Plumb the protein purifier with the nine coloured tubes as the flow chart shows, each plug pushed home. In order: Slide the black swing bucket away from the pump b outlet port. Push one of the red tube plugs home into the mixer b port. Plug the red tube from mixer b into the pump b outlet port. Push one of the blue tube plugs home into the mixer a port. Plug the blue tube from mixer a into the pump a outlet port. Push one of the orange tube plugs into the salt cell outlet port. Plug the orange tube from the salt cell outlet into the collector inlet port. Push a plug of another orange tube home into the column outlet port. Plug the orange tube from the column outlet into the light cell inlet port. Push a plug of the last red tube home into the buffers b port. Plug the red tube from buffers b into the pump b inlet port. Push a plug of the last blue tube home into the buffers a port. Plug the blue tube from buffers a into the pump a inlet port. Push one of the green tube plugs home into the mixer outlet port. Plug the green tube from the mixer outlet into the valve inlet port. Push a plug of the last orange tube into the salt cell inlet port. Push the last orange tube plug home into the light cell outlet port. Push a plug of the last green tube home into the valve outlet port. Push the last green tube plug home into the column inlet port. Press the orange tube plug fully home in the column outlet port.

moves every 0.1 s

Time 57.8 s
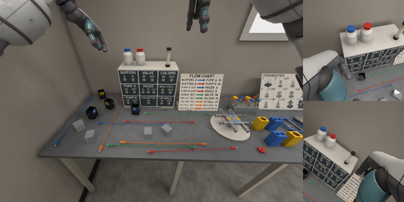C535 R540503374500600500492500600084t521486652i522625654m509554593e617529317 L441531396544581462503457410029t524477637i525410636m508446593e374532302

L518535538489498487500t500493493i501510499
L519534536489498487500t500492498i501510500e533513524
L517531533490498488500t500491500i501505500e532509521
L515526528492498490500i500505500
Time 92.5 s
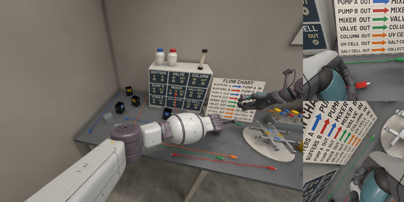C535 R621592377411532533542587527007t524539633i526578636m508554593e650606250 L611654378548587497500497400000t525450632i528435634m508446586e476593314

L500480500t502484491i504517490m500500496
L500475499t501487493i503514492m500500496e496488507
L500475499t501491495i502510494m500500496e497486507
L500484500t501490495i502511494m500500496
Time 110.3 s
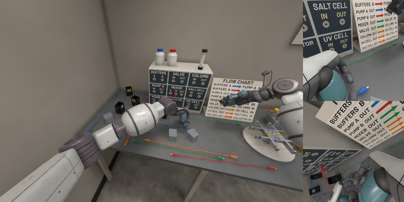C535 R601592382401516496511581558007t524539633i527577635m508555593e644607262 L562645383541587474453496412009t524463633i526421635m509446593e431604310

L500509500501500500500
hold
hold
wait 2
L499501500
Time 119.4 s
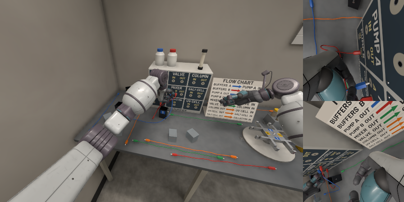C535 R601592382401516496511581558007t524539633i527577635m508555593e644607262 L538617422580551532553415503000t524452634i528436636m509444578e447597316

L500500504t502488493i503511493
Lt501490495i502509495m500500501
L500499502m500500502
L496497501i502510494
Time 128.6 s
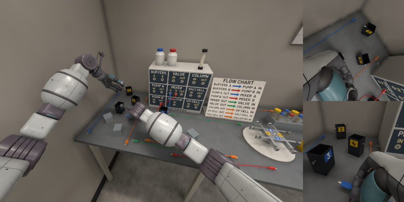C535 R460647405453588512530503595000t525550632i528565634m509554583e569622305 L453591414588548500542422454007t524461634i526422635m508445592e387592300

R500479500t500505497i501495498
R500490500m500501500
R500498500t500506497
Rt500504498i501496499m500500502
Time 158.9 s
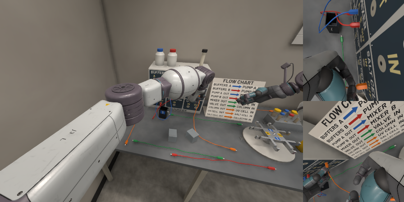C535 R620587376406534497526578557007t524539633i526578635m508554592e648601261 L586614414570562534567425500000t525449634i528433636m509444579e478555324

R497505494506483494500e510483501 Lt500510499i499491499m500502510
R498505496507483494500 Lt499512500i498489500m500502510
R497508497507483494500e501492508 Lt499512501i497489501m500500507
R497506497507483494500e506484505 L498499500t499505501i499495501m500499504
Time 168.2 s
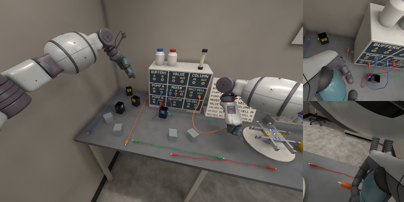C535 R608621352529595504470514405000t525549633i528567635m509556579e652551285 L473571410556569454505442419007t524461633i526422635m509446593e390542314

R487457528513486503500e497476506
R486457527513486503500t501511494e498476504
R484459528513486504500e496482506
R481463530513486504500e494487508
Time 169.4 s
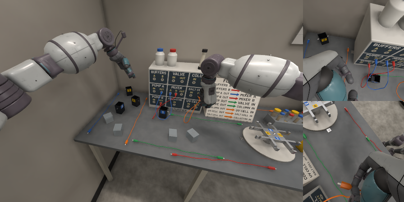C535 R574602393491575565521566428000t525550633i529567635m509556579e643545296 L473571410556569454505442419007t524461633i526422635m509446593e390543313

R470539523514485504500m500499504
R471540524514485504500e495518504
R471541524514486504500t500512493i498489493m500500502
R472540525513486504500t500513493i498488493
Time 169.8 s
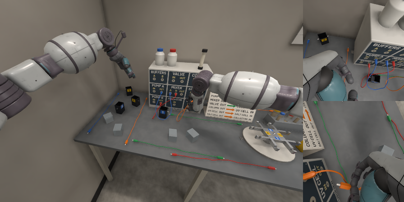C535 R560617404472560575530580448000t526550633i531567636m508555583e640553299 L473571410556569454505442419007t524461633i526422635m509446593e390543313

R473542524513486504500t501513492i500487492
R472540525514486504500t503514492
R473537523513487503500t503515492i503486492
R474531520511488503500t503515491i503485491
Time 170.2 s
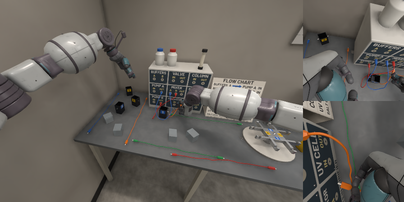C535 R547633415454544577535589470000t524550633i527567636m509555583e635563302 L473571410556569454505442419007t524461633i526422635m509446593e390543313

R478523515507492502500t503516491
R481516511504497502500i503484490e487508509
R485510508502499501500t503517490i503484490m500500499
R489506505i503483489
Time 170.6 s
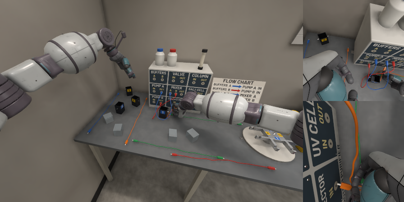C535 R538639420447537576534592479000t524550634i529567636m508555583e629568305 L473571410556569454505442419007t524461633i526422635m509446593e390542313

R495505502t503518489m500500498
Rt503515491i503485491m500501497
R500500500t502512493i502488493
Rm500501497
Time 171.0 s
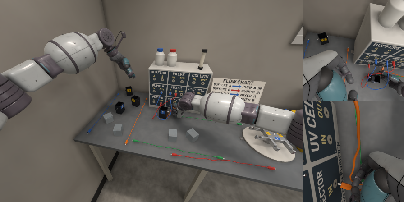C535 R536641421447537576534592479000t524550634i528567636m509555581e628569306 L473571410556569454505442419007t524461633i526422635m509446593e390543313

R500500501
R499501502
R499502503
R500501503
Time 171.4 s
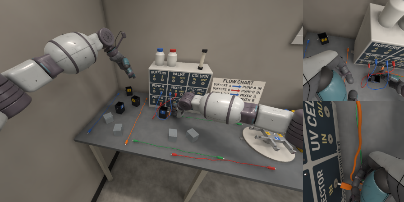C535 R536641422447537576534592479000t524550634i528567636m509556578e628569307 L473571410556569454505442419007t524461633i526422635m509446593e390543313

R501500503
R502499504
R502500504
Rt502511494i502489494
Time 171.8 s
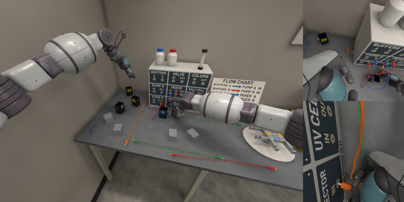C535 R536641424447537576534592479000t524550634i528567636m509556578e627569307 L473571410556569454505442419007t524461633i526422635m509446593e390543313

R502499501t502508496i502492496m500500501
R504498498t501505497i501494497m500499503
R507497497t501504498i501496498m500499506
R509496497m500499506
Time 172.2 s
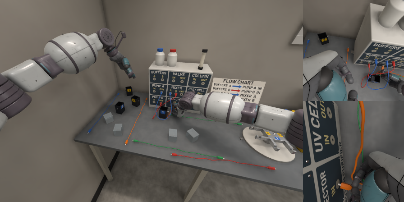C535 R538640423447537576534592479000t523549634i528567636m509555581e628569306 L473571410556569454505442419007t524461633i526422635m509446593e390543313

R508496498i501495497m500499505
R508497500t502506497m500500504
R507498501i501494497m500500502
R506498501t502507496i501493496
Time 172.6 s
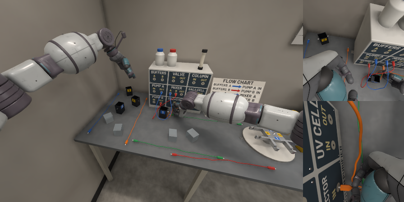C535 R540639422447537576534592479000t523549634i527567636m509554587e630568305 L473571410556569454505442419007t524461633i526422635m509446593e390543314

hold
Rt502508496i501492496
hold
R501500503t503509495i502491495
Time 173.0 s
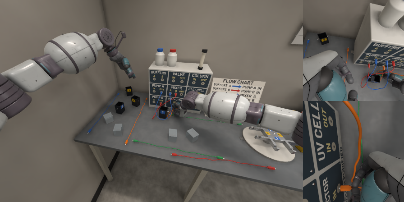C535 R541639422447537576534592479000t523549634i527567636m509554587e631568305 L473571410556569454505442419007t524461633i526422635m509446593e390543314

R502500506m500500499
R502500509t503510495i502490495
R503500511i502489494
R504499513t503511494m500500499
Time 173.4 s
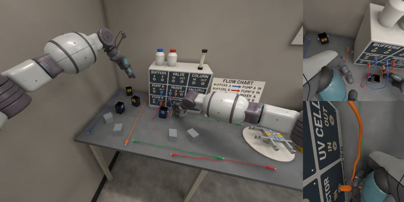C535 R541639423447538576534591479000t522550633i527567636m509555586e630568306 L473571410556569454505442419007t524461633i526422635m509446593e390543314

R505499514
R504499514t504512494i502488493
hold
R504499511t506512494i503486493m500500499
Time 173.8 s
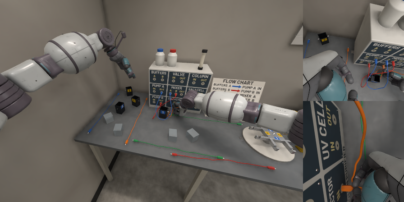C535 R541639425447538576534591479000t520551633i527568636m509555586e629568307 L473571410556569454505442419007t524461633i526422635m509446593e390543314

hold
Rt506513493i503485492m500500499
R504499509
R501500503t506513493i503485491m500500499
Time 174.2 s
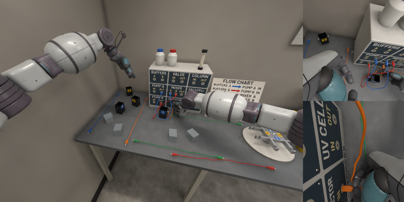C535 R541639425447538576534591479000t520551633i528568636m509555585e629568307 L473571410556569454505442419007t524461633i526422635m509446593e390543314

R500500499
R500500499t505506496i501493495m500500502
Rt503495500i499504498m500500507
Rt503488501i498510499m500500508
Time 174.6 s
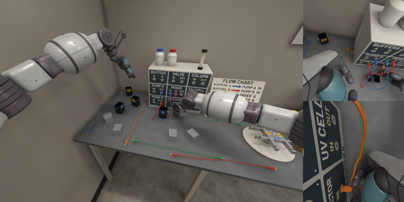C535 R541639424447537576534592479000t521550632i528567635m509554587e629568306 L473571410556569454505442419007t524461633i526422635m509446593e390543313

Rt503488502i498511500m500500506
R500500501t503488502
Rt501495501
Rt500500499
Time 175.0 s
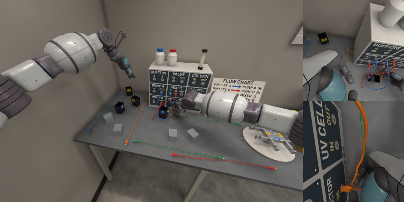C535 R541639424447537576534592479009t525537634i526578635m509554592e629568306 L473571410556569454505442419007t524461633i526422635m509446593e390543313

Ri500499500
hold
Rt500501500
hold
R502499500
R506497499
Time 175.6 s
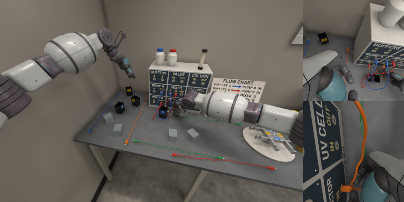C535 R541639424447537576534592479007t524539633i526577635m509554593e629568305 L473571410556569454505442419007t524461633i526422635m509446593e390543313

R510494494t500497500i500503500
R512491484
R512490475499501501500
R512489470498505504500
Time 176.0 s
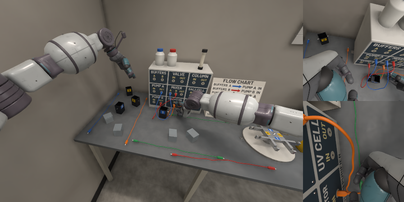C535 R546635416448537577533592478011t524536633i526580635m509554593e635566300 L473571410556569454505442419007t524461633i526422635m509446593e390543313

R510489470497509508500
R507490474496512510500
R504492478494513511500e513496487
R503492479494514512500e511494489
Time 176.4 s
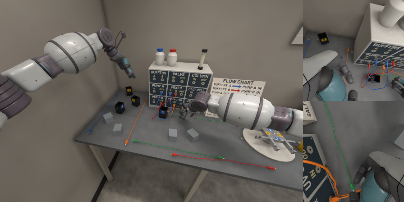C535 R549631407456536582517593469011t524536633i526580635m509554593e643565293 L473571410556569454505442419007t524461633i526422635m509446593e390543314

R502491479494514512500e511498487
R502489479494514511500e510498488
R500489478494514511500
R497489479494514511500
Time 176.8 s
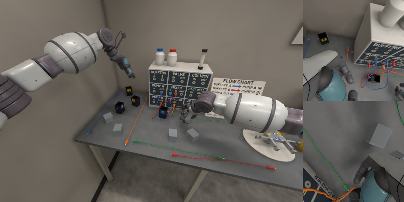C535 R551626396470537588491591459011t524536633i526580635m509554593e648563288 L473571410556569454505442419007t524461633i526422635m509446593e390543313

R494490480493514511500
R490492481493514511500
R486493482493513511500
R483495483493513511500
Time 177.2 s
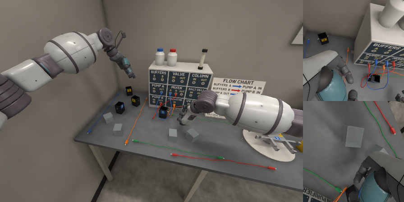C535 R547623388482543589468583454011t524536633i526580635m509554593e649564286 L473571410556569454505442419007t524461633i526422635m509446593e390543313

R482495485493514511500
R481497485492514510500
R480497487492513510500
R479497488492513510500
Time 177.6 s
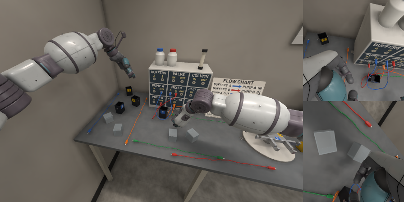C535 R539622382492551586447571453011t524536633i526580635m509554593e647566288 L473571410556569454505442419007t524461633i526422635m509446593e390543313

R479498489492514510500
R479498489492514510500e492504509
R478499489492513510500e491504509
R478499490492513510500e490506509
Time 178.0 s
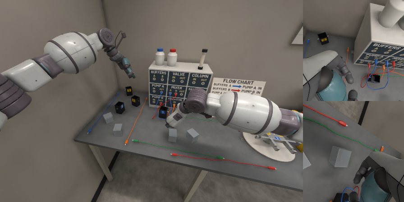C535 R532621377501559580430558458011t524536633i526580635m509554593e643568292 L473571410556569454505442419007t524461633i526422635m509446593e390543313

R478500491491513510500e490508509
R478500492491513510500e489508510
R478500493491513510500
R478501493491513510500
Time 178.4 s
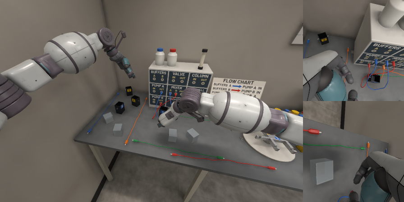C535 R521622373507572569414539468011t524536633i526580635m509554593e638572296 L473571410556569454505442419007t524461633i526422635m509446593e390543313

R478501493491513509500
R478501494490513509500
R478501495490513509500
R478502495490513509500
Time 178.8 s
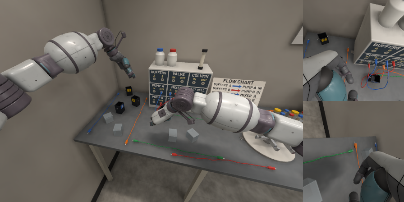C535 R513622370509581558405525479011t524536633i526580635m509554593e633576300 L473571410556569454505442419007t524461633i526422635m509446593e390543313

R478503495490513509500
R478503496490513509500
R479502497490513509500
R478503497490513509500e488509506
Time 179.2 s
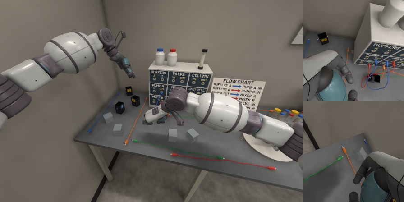C535 R503624367508591540400509498011t524536633i526580635m509554593e627581303 L473571410556569454505442419007t524461633i526422635m509446593e390543313

R479504497490513509500
R478504497489512508500
R479505497489512508500
R479504499489513508500
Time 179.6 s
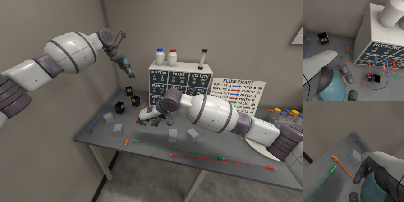C535 R494626365503597526401500514011t524536633i526580635m509554593e621586306 L473571410556569454505442419007t524461633i526422635m509446593e390543313

R479505499489513508500
R478505499489512508500
R479506499489512508500
R479506498488512508500
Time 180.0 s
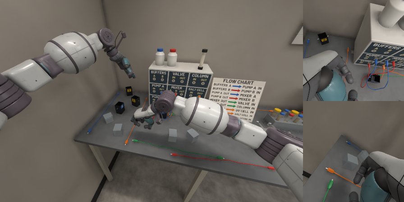C535 R484629364494600506407492535011t524536633i526580635m509554593e615592307 L473571410556569454505442419007t524461633i526422635m509446593e390543313

R480506499488512508500
R480506499488512508500
R480507499488512508500e488512500
R480508498488512507500
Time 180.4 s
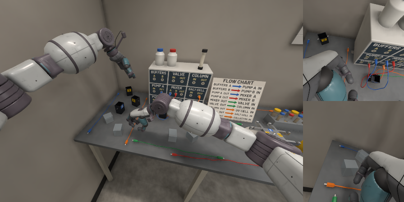C535 R475631363482598490416490553011t524536633i526580635m509554593e609598307 L473571410556569454505442419007t524461633i526422635m509446593e390543313

R481510499488512507500
R481511499488512507500
R482512499488512507500
R484514499487512507500
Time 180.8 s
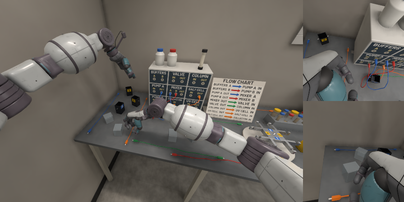C535 R466636362470592475427494568011t524536633i526580635m509554593e603605306 L473571410556569454505442419007t524461633i526422635m509446593e390543313

R487518499488511506500
R492522499492507504500
R496525499496504503500
R499522500
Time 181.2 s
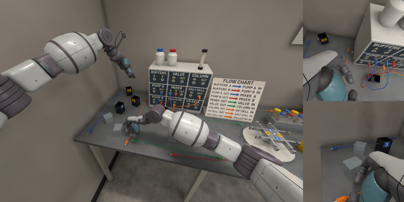C535 R463645361462587469434499575011t524536633i526580635m509554593e600612303 L473571410556569454505442419007t524461633i526422635m509446593e390543313

R500517500
R500508500
hold
hold
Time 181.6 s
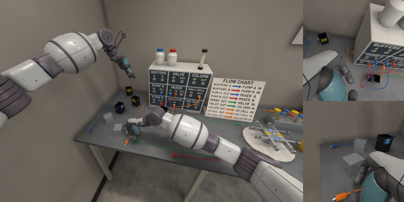C535 R463648361462587469434498575011t524536633i526580635m509554593e599614302 L473571410556569454505442419007t524461633i526422635m509446593e390543313

R496505493
R493511488
R494515490500499500500e498505498
R498512497
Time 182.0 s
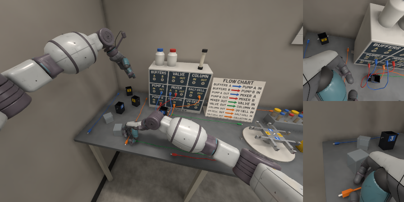C535 R461652358462587469434498575011t524536633i526580635m509554593e599615300 L473571410556569454505442419007t524461633i526422635m509446593e390543313

R500510500
R500508500
Rt499501501i500499500
Rt498504501i500496500
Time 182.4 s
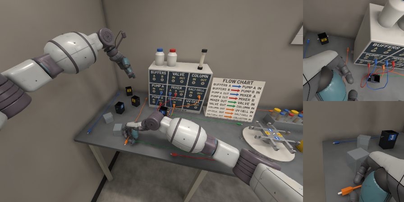C535 R461653358462587469434498575011t526537632i526580635m509554593e598616301 L473571410556569454505442419007t524461633i526422635m509446593e390543314

hold
Ri500496500
Ri500496501
Ri500496501
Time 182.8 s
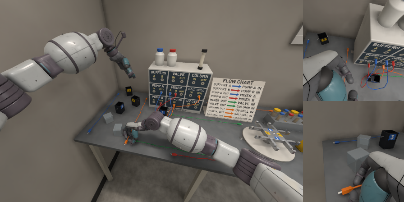C535 R461653358462587469434498575007t526538632i527575635m509554593e598615301 L473571410556569454505442419007t524461633i526422635m509446593e390543314

R499507501i500496500
Rt498503501i500495500
Rt498504501i500495500
Ri500495500
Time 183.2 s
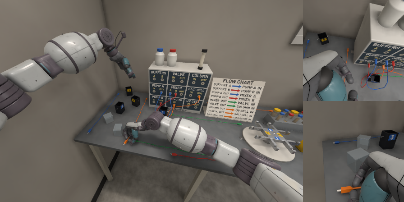C535 R461653358462587469434498575002t526540633i527570636m509554593e599615301 L473571410556569454505442419007t524461633i526422635m509446593e390543314

Rt498504501i500495500
Rt498504501i501495500
Rt498504500i501495499
Rt498505500i501495499
